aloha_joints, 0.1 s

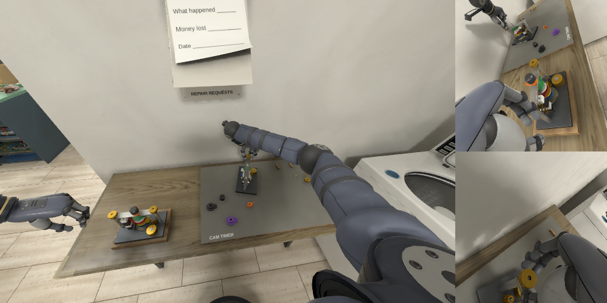R joints 71 33 -76 68 40 -103 113, 640 -333 984, 0 0 -100, 13 -99 0, 24, tips 9 27 123, 26 66 126, 5 68 126, -10 43 56, -22 42 51. L joints 76 74 -83 94 123 -65 -68, 483 329 1044, 1 -7 -100, -20 98 -7, 18, tips 15 -30 124, 24 -63 126, 6 -63 125, -10 -40 66, -21 -39 60. Torso joints 788. Base. Camera 130 -29 1509, 71 -27 -65, -35 -94 0
[1.325, 1.286, -1.440, 1.643, 2.155, -1.142, -1.192, 0.19, 0.015, -0.030, 0.124, 0.024, -0.063, 0.126, 0.006, -0.063, 0.125, -0.010, -0.040, 0.066, -0.021, -0.039, 0.060, 1.238, 0.573, -1.325, 1.193, 0.702, -1.803, 1.970, 0.25, 0.009, 0.027, 0.123, 0.026, 0.066, 0.126, 0.005, 0.068, 0.126, -0.010, 0.043, 0.056, -0.022, 0.042, 0.051, 0.788, 0.000, 0.000, 0.000]

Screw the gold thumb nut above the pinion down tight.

[1.326, 1.287, -1.440, 1.646, 2.153, -1.141, -1.189, 0.19, 0.015, -0.030, 0.125, 0.024, -0.064, 0.126, 0.006, -0.064, 0.125, -0.010, -0.040, 0.066, -0.021, -0.039, 0.060, 1.238, 0.730, -1.383, 1.411, 0.694, -1.571, 1.691, 0.36, 0.012, 0.022, 0.124, 0.024, 0.072, 0.125, 0.005, 0.072, 0.125, -0.010, 0.043, 0.060, -0.022, 0.041, 0.054, 0.788, 0.000, 0.000, 0.000]
